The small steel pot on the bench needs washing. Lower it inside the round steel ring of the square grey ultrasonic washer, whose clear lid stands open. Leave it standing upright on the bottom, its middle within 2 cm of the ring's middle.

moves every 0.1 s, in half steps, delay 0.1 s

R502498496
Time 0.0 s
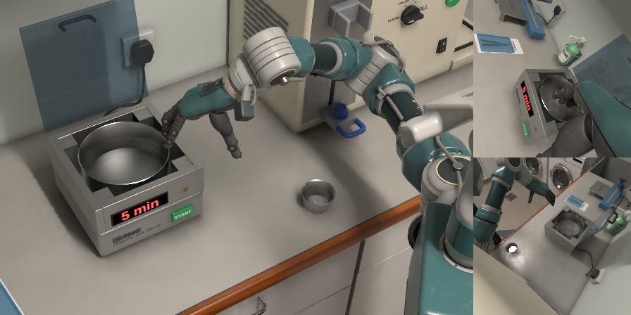C544 R489724491500600500403500523096t515488623i521606624m504606625r487607622l472604602e565716536

R510504501
R523510508
R542520518500498500500
R558528524
R571536531500498500500
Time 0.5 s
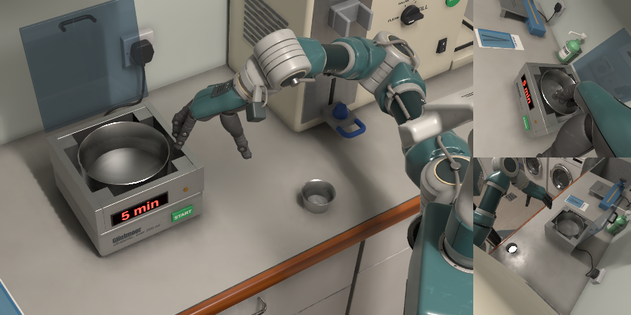C544 R497729495500600500402500522096t515488623i521606624m504606625r487607622l472604602e577716538

R579540536
R583542537500498500500
R583544537
R583544537
R583544537498498500500e645450437
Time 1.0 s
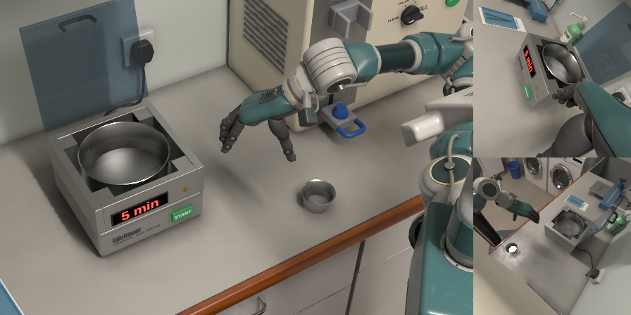C544 R516739504499600500402499520096t515488623i521606624m504606625r487607622l472604602e609709536

R581546537e630462429
R581550537500498500500e614468423
R575554532e598472426
R570558525e577480432
R556558518e558488446
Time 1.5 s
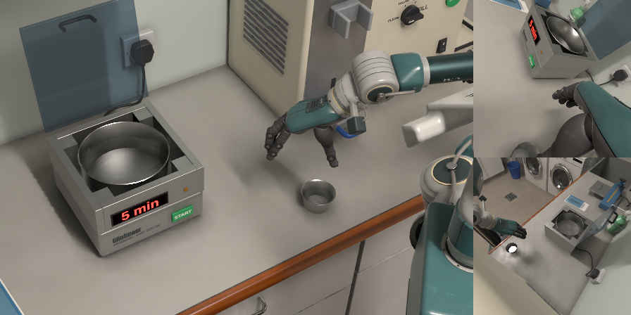C544 R537752514500600500402500519096t515488623i521606624m504606625r487607622l472604602e641699518

R543556509e536494462
R530548501
R516538498
R506524497
hold
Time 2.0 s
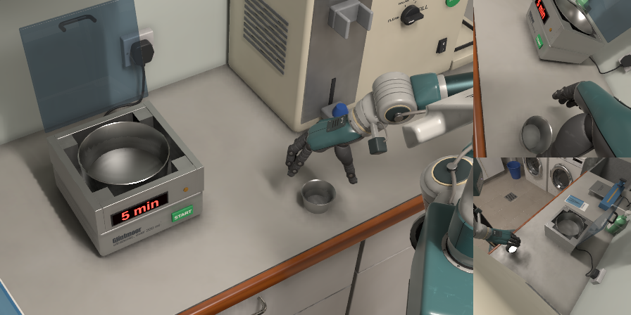C544 R546765515500600500402500519096t515488623i521606624m504606625r487607622l472604602e650697509

R500502498
hold
hold
hold
R496500498
R496500496
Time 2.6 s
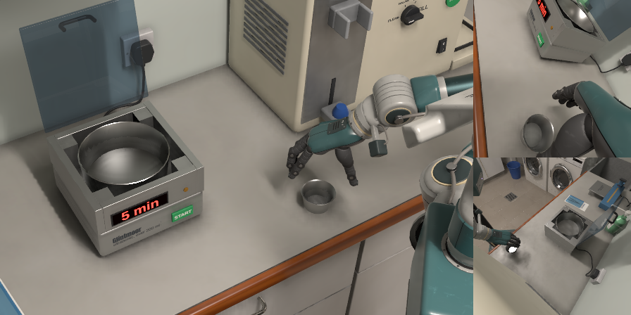C544 R546766515500600500402500519096t515488623i521606624m504606625r487607622l472604602e650697509

hold
hold
R498502498
R495512506t500505501i500495501m500495500r500495500l500497502
R493526511
R493546513t500504501i500495501m500495500r500495500l500497502
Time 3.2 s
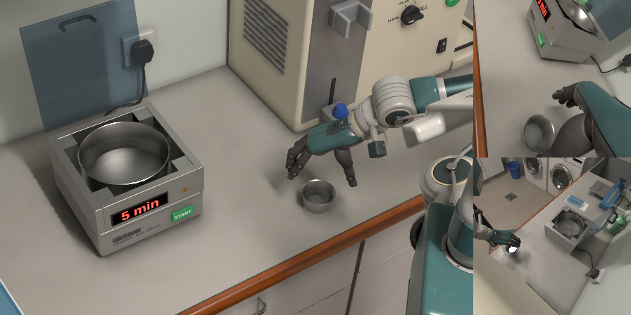C544 R546767516500600500402500519096t515490624i521603625m504604625r488604622l472603603e648697510

R493560509t500504501m500499500r500497500l500497501e481518524
R495558506t500509502i500496501m500499500e482520522
R498548500500500500500t500502500i500499500e486516517
R498534496t500505501i500498501m500498500e493512511
R500522498t500507501i500496501m500497500
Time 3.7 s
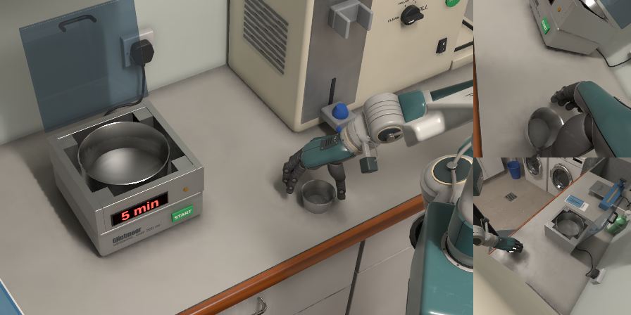C544 R545781518500600500402500519087t515498625i521598626m504601625r488600622l472599605e644702515

R498510498t500497499i500501499m500499500l501498501
Ri500502499
hold
hold
Rt500503500i500497500m500497500r500497500l500489504
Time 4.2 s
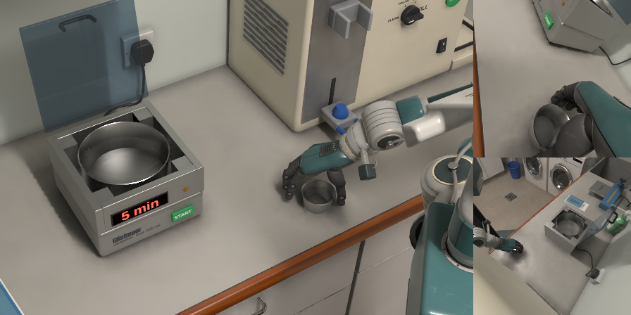C544 R545783518500600500402500519089t515495624i521599625m504599625r488600622l473597605e644702516

Rt500506500i500495500m500495500r500495500l500485504
Ri500495500m500495500
Rt500505500i500496500m500495500r500495500
Rt500505500i500495500m500495500r500495500l500496500
Rt500505500m500495500r500495500l500496500
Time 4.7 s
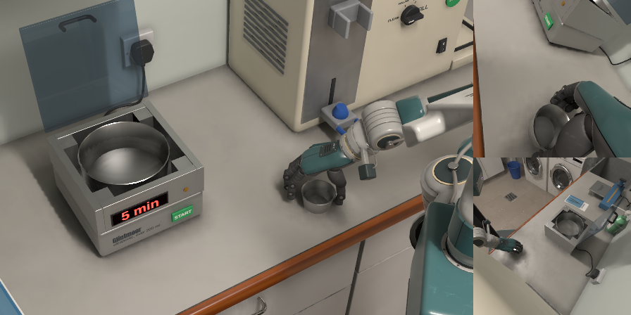C544 R545783518500600500402500519077t515501624i521593625m504593625r488594622l473582609e644702516

Rt500505500i500495500m500495500r500495500
Rt500505500i500495500m500495500r500495500l500496500
Rt500505500i500495500m500495500r500495500l500496500
Rt500505500i500495500m500495500r500495500l500496500
Rt500505500i500495500m500495500r500495500l500496500
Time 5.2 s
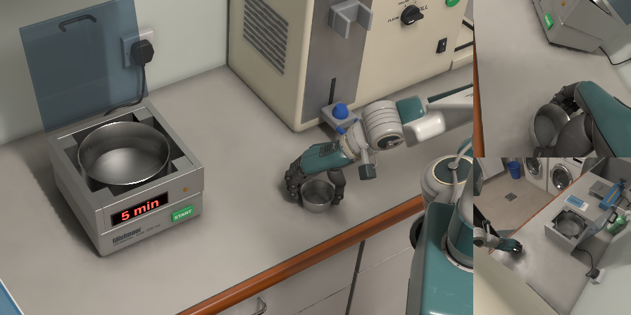C544 R545783518500600500402500519062t515509624i521586625m504586625r488586622l473576609e644702516

Rt500505500i500495500m500495500r500495500l500496500
Rt500505500i500495500m500495500r500495500l500496500
Rt500499500i500495500m499500500r500495500l500496500
Rt500503500i500499500m500499500r500496500l500506500
Rt500510499i500497499m500498499
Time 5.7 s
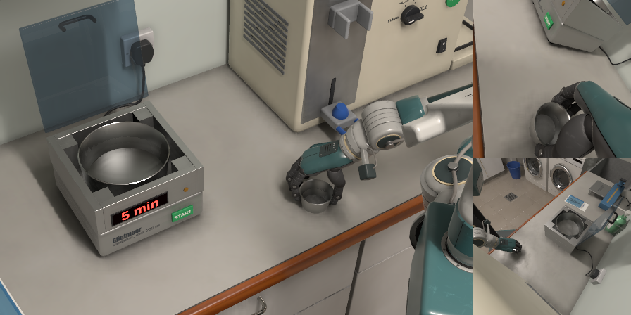C544 R545783518500600500402500519055t515511624i521580626m504582625r488579622l472570609e644702516

Rt501517498i500495499m500496499
Ri500493499
R500496498t501515498i500491499m500494499r500498500l500499500
R500486498m500493499
R498470498r500498500
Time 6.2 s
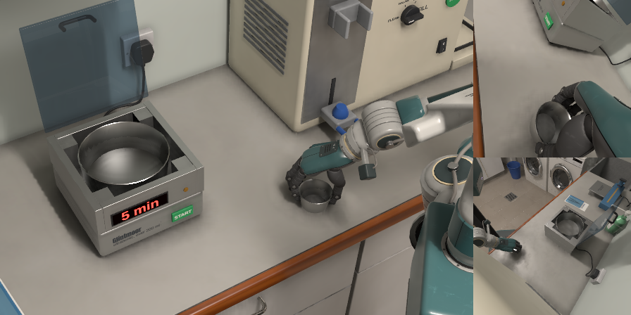C544 R545782518500600500402500519052t515514624i521581625m504582625r488576622l472577609e644702515

R498450498
R496432498e514480481
R490414497e514486483
R480402496e507494493
R466400496
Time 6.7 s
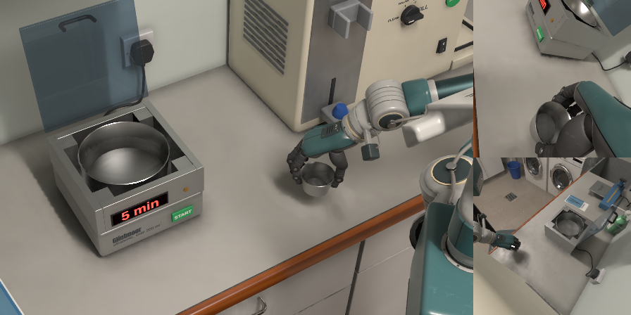C544 R544768518500600500402500519052t516514624i521581625m504582625r488575622l472576610e647698512

R452406497
R434418497
R420430496
R406448494
R398462493
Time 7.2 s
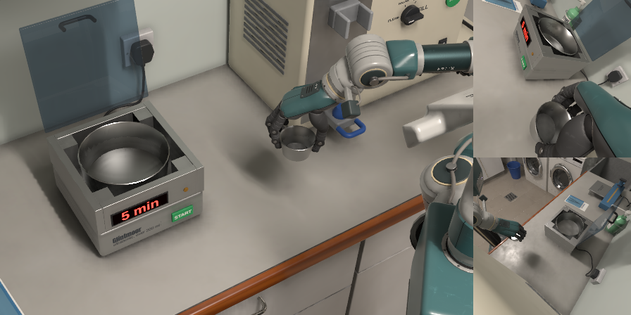C544 R528743518500600500402500519052t516514624i521581625m504582625r488575622l472576610e630701526

R394476495
R394486493
R392496493
R392498493
R392498491e374548511
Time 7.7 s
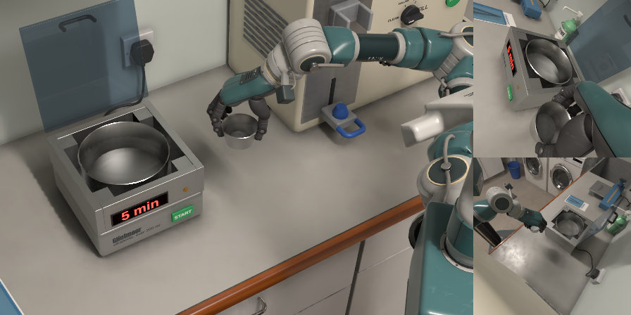C544 R503739517500600499402500519052t516514624i521581625m504582625r488575622l472576610e603712537

R394498491502498502500e383536500
R394498491e386528490
R396498493e389524482
R398498493e398516477
R402500494
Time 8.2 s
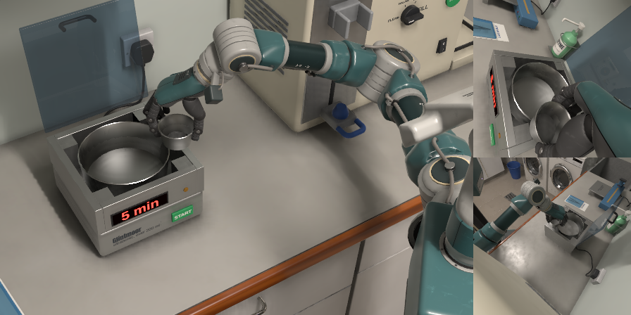C544 R474739516500600499402501518052t516514624i521581625m504582625r488575622l472576610e570722537

R416502493
R432506495t499514498m501494499
R456512497
R474518497
R490514497
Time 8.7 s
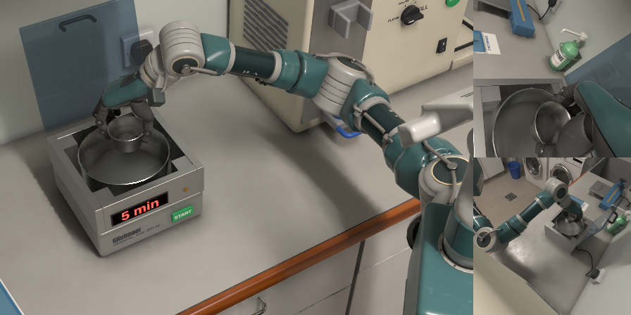C544 R453742515500600499402500518052t515514624i521580625m504582625r488575622l472576610e551724530

hold
hold
Rt501514498
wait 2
R504498496
hold
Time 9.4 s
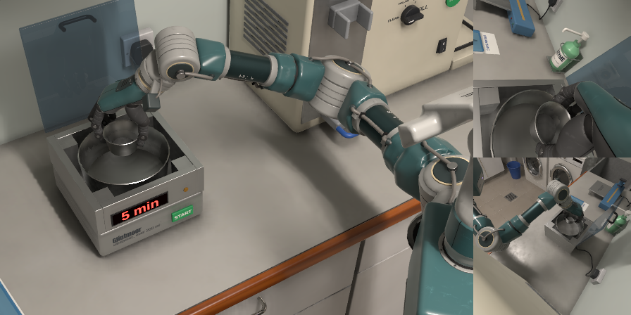C544 R452743515500600500402500518052t515514624i521580625m504582625r488575622l472576610e551724530

R504496496
hold
Rt502515498
hold
R502506498
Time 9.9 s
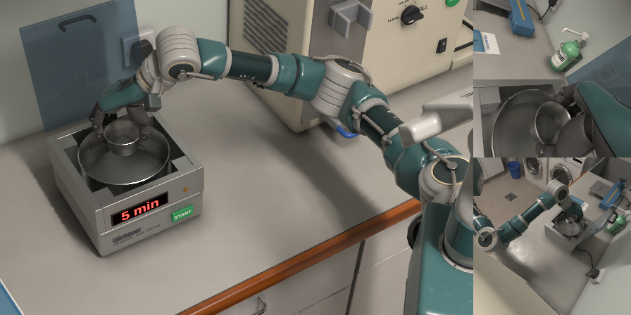C544 R452743515500600500402500518052t515514624i521580625m504582625r488575622l472576610e551724530

R500522498
R498540500
R498556500
R500562498
R502558498
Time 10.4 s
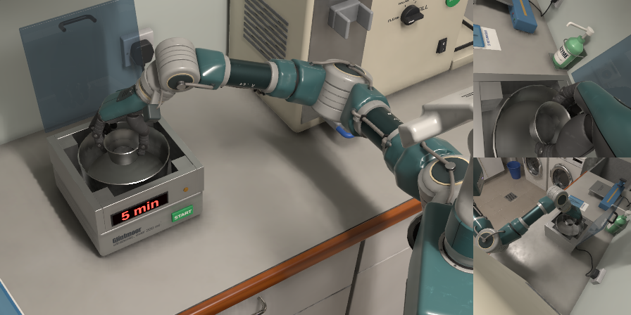C544 R452752515500600500402500518052t516514624i521580625m504582625r488575622l472576610e553728530

R502548498
R502540496
R500530496
R500518496502502500500
R500508496
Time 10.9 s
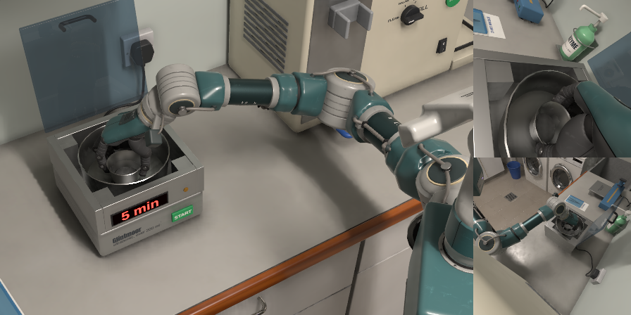C544 R452763515500600500402500518052t516514624i521580625m504581625r488575622l472576610e555732530

R502506496
hold
hold
Rt501507500i500496500m500497500
Rt500499500i500500501m500500501
Ri500501500m500501500r500501500l500501500
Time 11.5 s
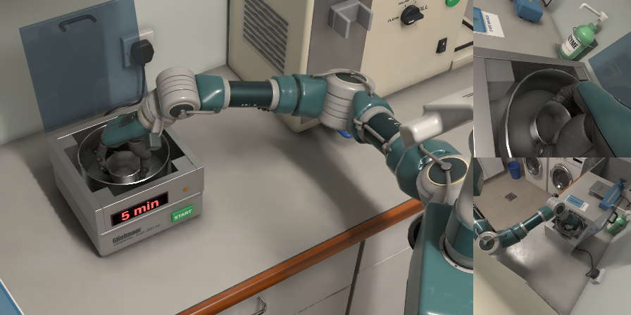C544 R452764515500600500402499519052t516514624i521581625m504582625r488575622l472576610e555732530

Rt500498500i500502500m500502500r500502500l500502500
Rt500498500i500503499m500503499r500503500l500503500
Rt500497500i500503500m500503500r500504500l500504500
Rt500491500i500508500m500508500r500513500l500510500
Rt500486500i500513500m500513500r500517500l500514498
Rt500485500i500514500m500515500r500519500l501514496
